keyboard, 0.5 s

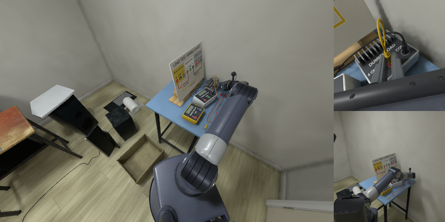R 431 611 769, -36 49 79, 91 0 41, 11. Base. Camera 687, 0 79 61, 100 0 0

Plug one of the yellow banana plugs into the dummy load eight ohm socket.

> f12 x11
